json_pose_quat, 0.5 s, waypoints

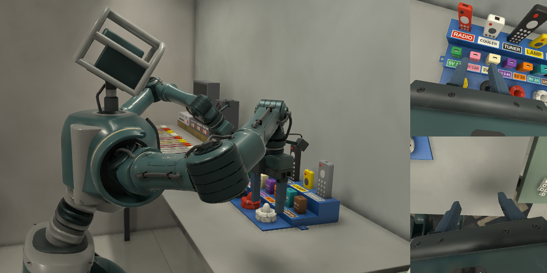R 348 -306 134, 1 1 -100, 25 -97 -1, 72. L 487 162 157, 71 -1 -70, -1 -100 0, 39. Base. Camera -89 -1106 463, 32 93 -19, 95 -33 2
{"right": {"position": [0.348, -0.306, 0.134], "rotation": [0.004, -0.992, -0.124, -0.006], "gripper": 0.072}, "left": {"position": [0.487, 0.162, 0.157], "rotation": [0.003, 0.922, -0.005, 0.387], "gripper": 0.039}, "base": [0.000, 0.000, 0.000]}

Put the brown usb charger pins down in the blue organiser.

{"left": {"position": [0.487, 0.164, 0.155], "rotation": [0.001, 0.923, -0.004, 0.386]}}
